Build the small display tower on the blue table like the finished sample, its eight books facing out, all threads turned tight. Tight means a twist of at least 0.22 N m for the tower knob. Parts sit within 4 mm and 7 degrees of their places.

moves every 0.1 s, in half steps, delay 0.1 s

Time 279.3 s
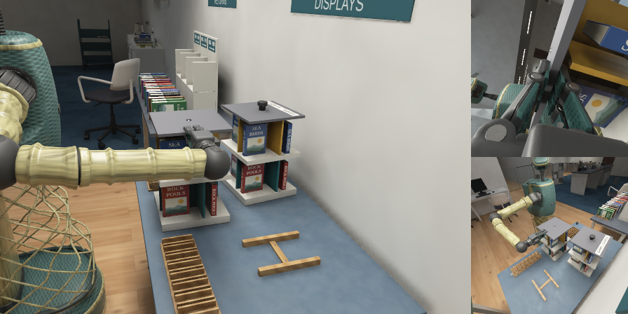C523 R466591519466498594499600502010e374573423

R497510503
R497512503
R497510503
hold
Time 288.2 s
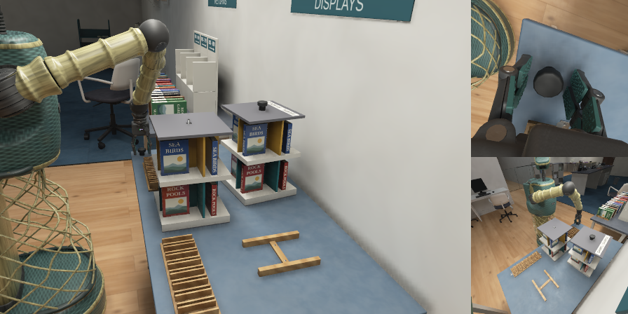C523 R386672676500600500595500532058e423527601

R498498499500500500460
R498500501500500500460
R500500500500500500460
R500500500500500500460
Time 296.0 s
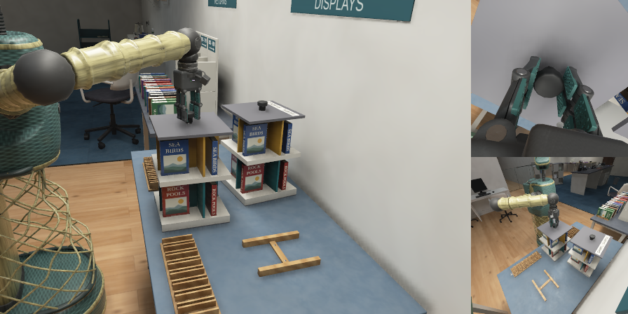C523 R461584546500600500583500556036e397536444

R500502500502602501500
R500502500501602502500
R499502502501604502500e498494501
R499502502501604502500
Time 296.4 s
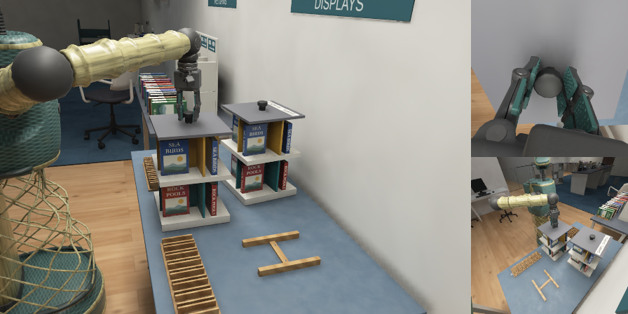C523 R461584546500600500598500482036e396534444

R498502501501602502500
R498500501502602501500e498496501
R499500502502602501500
R499500502502602501500
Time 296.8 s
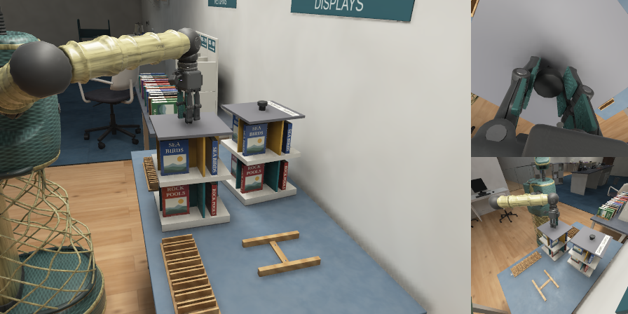C523 R461584546501600499557499418036e396532444

R499500502502602501500e496492499
R499500502502604501500
R499500502504604501500
R499500502504602501500e495496497
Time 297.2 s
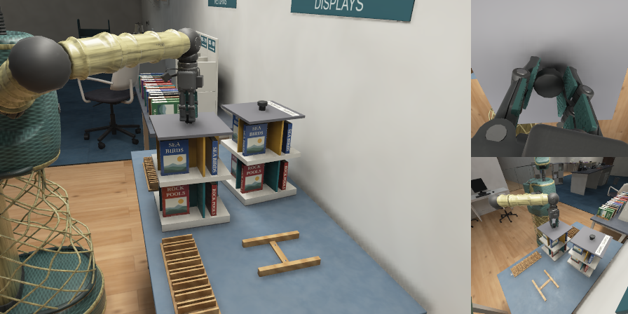C523 R461584546500600498483498401036e395529445

R499500502504602501500
R499500502504602501500
R499500502504602499500e494492500
R499500504502602499500
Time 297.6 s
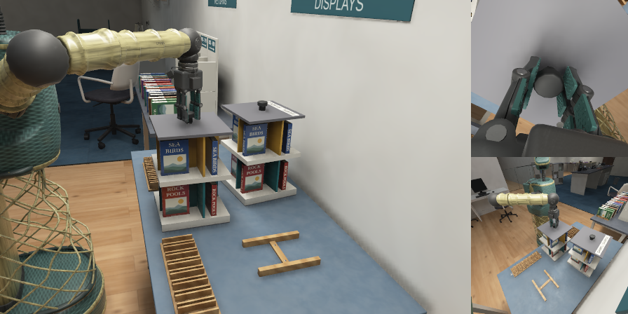C523 R461584545499600499419499442036e394526445

R499500504502602499512e494490500
R499500504502572499500
R499500504502530499500
hold
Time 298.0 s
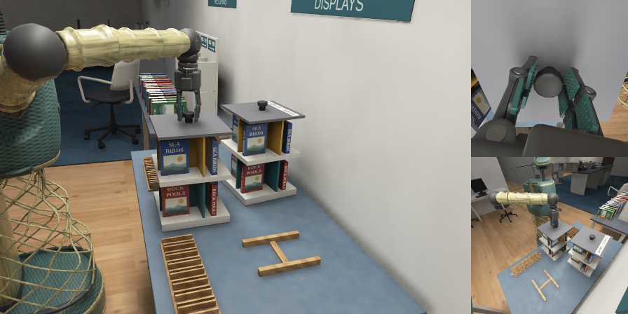C523 R461584546500600500400500506048e393524446

R498500501500498500500
R498498501500468500500
R501498502499426498500e505516496
R500500500499402498500
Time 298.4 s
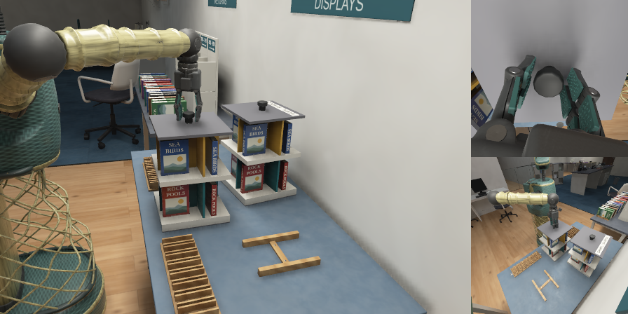C523 R461584546500600500400500500049e393524446

R500500500499396498500
R498498501500396500500e505516496
R498498501500396500500
R500500500499394498500
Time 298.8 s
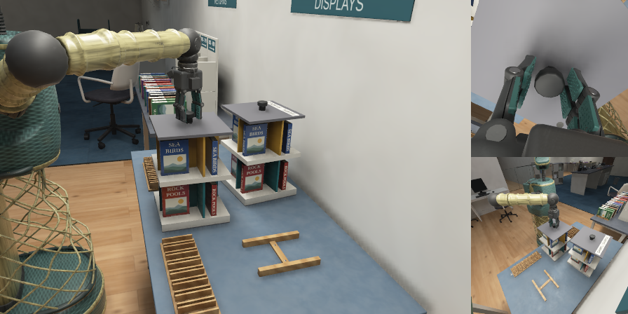C523 R461584546500600500428500431049e394528445

R500500500499394498500e504514499
R499498502499396498500
R499500502499396498500
R499500502498396499500e506512498
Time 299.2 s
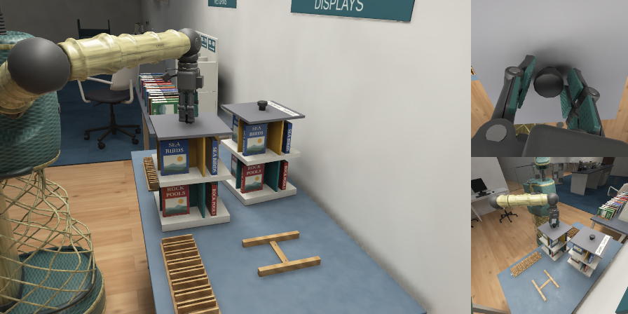C523 R461584546500600500499500400049e395531444

R498500501498396499500
R500500500500396500500
R500498500500398500500e504512499
R498498501499400498500
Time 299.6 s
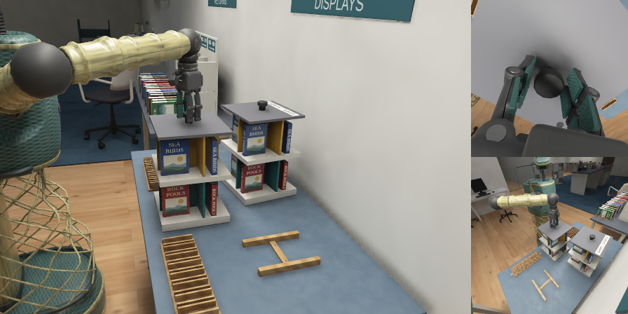C523 R461584546500600500571500429049e396533444

R499500502499400498500
R499500502499400498500
R499498502499400498500e504512499
R501498502499402498500
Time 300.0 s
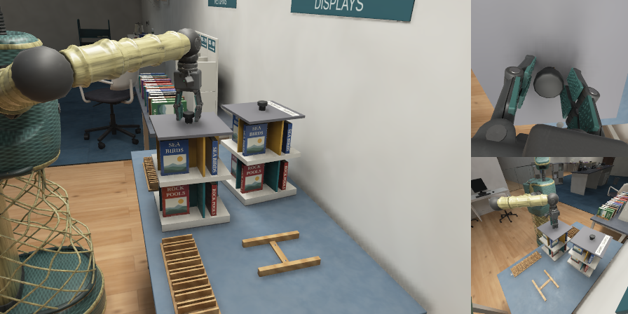C523 R461584546500600500600500498049e396535444

R500500500500402500500
R498500501500400500500
R498500501499400498500e504512501
R498500501499400498500
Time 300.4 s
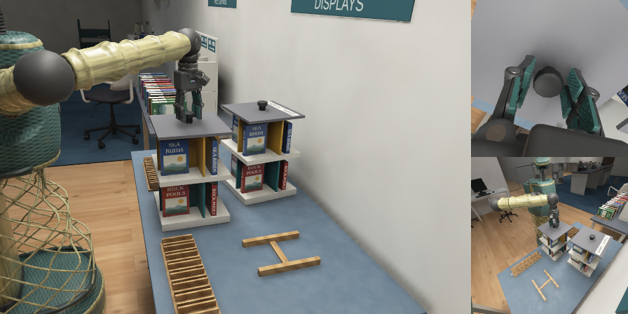C523 R461584546500600500574500567049e397536444

R500500500499400498500
R501498502499400498500
R499498502499400498500e504510501
R499498502498400499500
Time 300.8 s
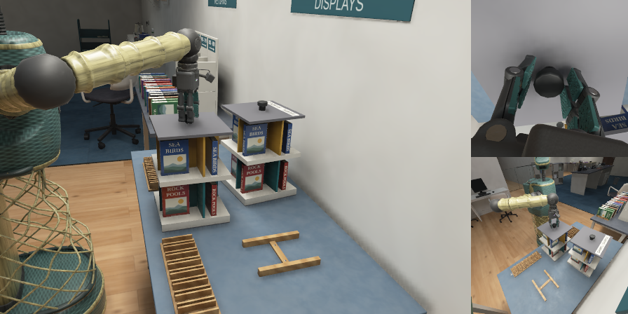C523 R461584546500600500508500600049e397538443

R500500500498402499500
R500500500500432500500
R498500501500472500500
R498498501500494500500
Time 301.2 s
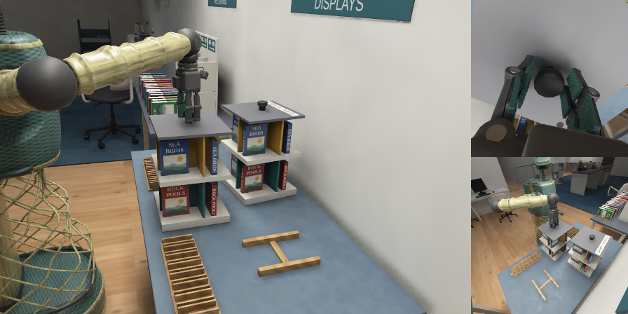C523 R461584546500600500445500583049e398539443

R499498502500500500460
R499498502500500500460
R499500502500500500460
R498500501500500500490
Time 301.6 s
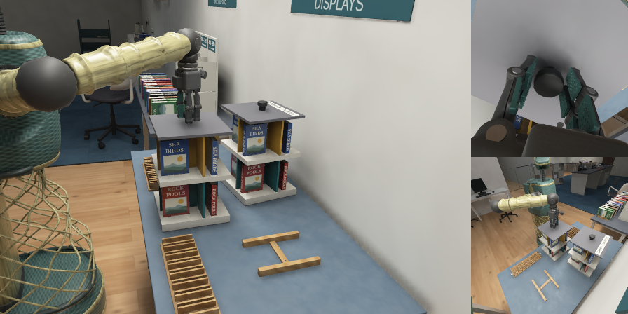C523 R461584546500600500442500582037e398539443

R498500501500500500490
R498500501500500500490
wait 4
R499500502500542500500
R499500502501586502500e500498500
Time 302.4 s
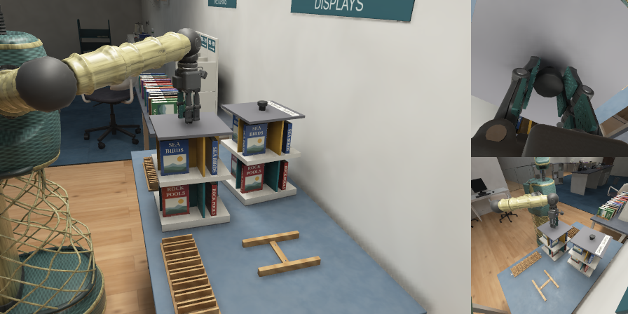C523 R461584546500600500446500584036e398540443

R499500502501600502500
R498500501501600502500
R498500501502600501500
R499500502501600502500e498496499
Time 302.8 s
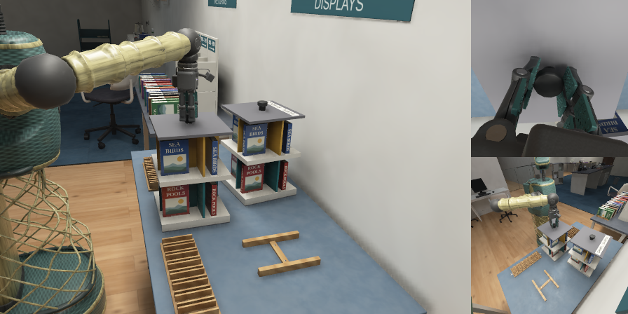C523 R461584546500600500517500598036e397538443

R499500502502600501500
R499500502502600501500
R499500502501600502500e498496499
R499500502500600500500
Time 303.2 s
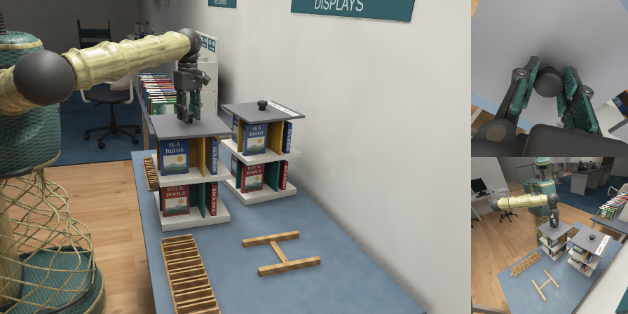C523 R461584546500600500580500559036e397536444

R499500502501598502500
R499498502502600501500
R499498502502600501500e498496501
R499498502501600502500
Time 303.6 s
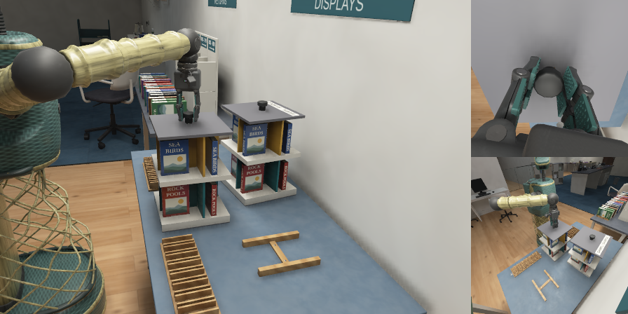C523 R461584546500600500599500488036e396535444

R499498502501600502500
R499498502502600501500e498494501
R499498502502600501500
R499498502502600501500
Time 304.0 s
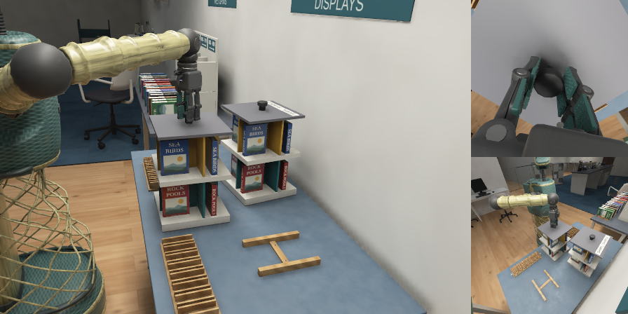C523 R461584546501600499564499423036e396533444

R499498502502600501500e498494501
R499498502502600501500
R499498502504602501500
R499498502504604501500e493494498
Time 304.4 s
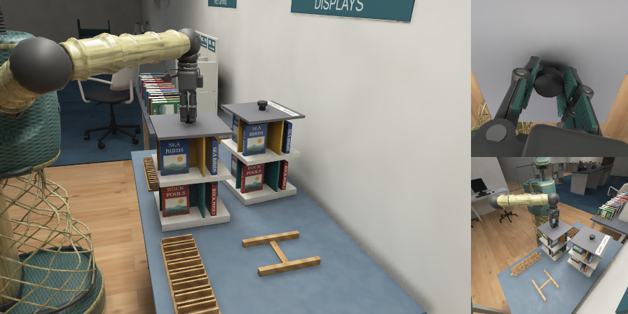C523 R461584546500600498494498400036e396530445

R499498502504604501500
R499498502504606501500e493494498
R499498502504606499500
R499498502502604499500e493492498
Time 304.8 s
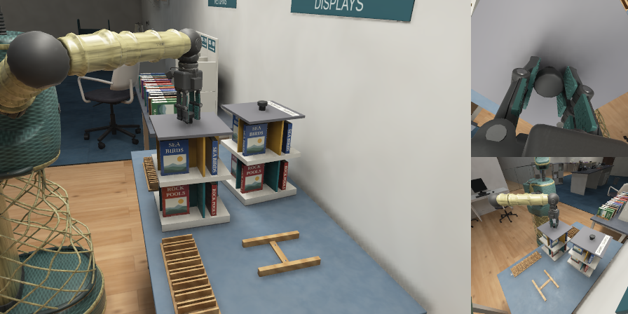C523 R461584546499600499424499435036e395527445

R499498502502604499500
R499498502502602499512e494490500
R499498502500570500500
hold
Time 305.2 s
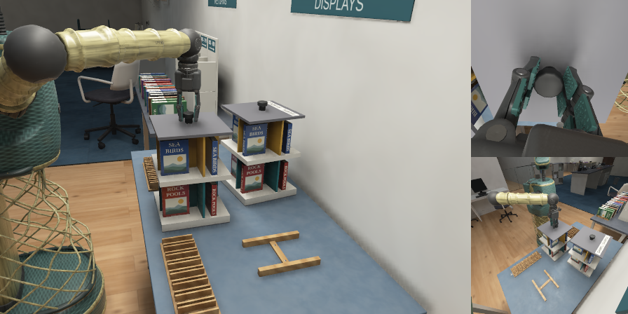C523 R461584546499600500400499504040e393525446

hold
hold
R500500500499464498500
R501498502499422498500e505518495
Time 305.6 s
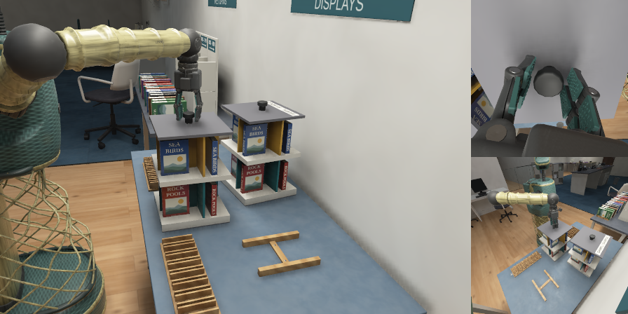C523 R461584546500600500400500506049e393524446

R499498502500400500500
R500500500500396500500
R500500500499396498500e503516495
R498500501499396498500
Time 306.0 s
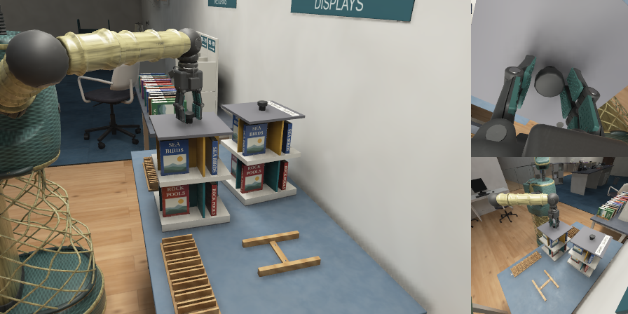C523 R461584546500600500423500437049e394527445

R498500501500396500500
R499498502500396500500e506514498
R499498502499396498500
R500500500499396498500
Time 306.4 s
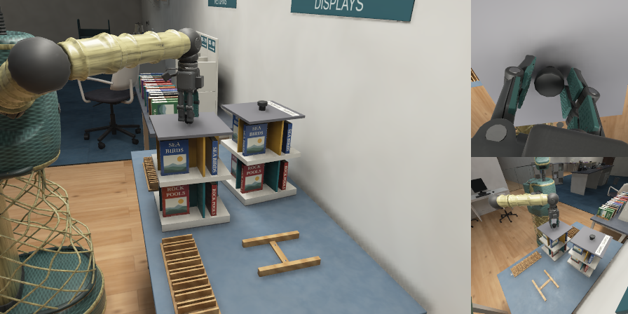C523 R461584546500600500490500400049e395530444

R500500500499394498500e504512499
R499500502499396498500
R499500502499396498500
R498498501498398499500e504512499
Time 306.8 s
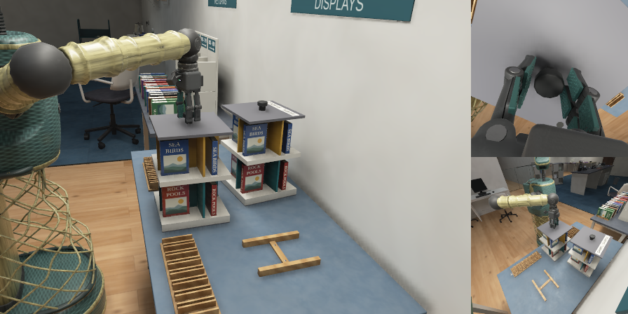C523 R461584546500600500564500423049e396533444

R498498501498400499500
R500500500500400500500
R501498502500400500500
R499498502499400498500e504510499
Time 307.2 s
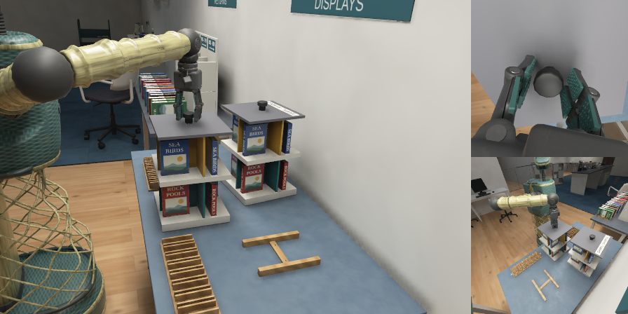C523 R461584546500600500599500489049e396535444

R499498502499400498500
R498502501500402500500
R500500500499402498500
R500500500499400498500e504514499
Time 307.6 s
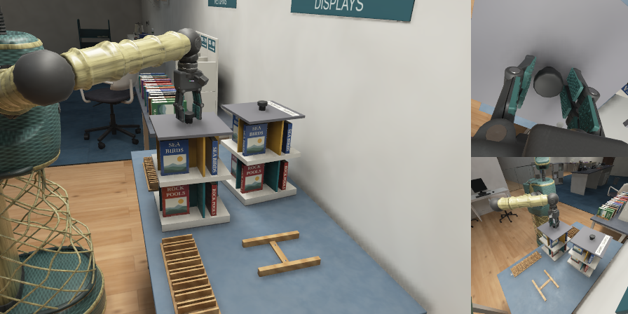C523 R461584546500600500580500560049e397536444

R498498501499400498500
R498500501500400500500
R498500501500400500500
R501498502499402498500
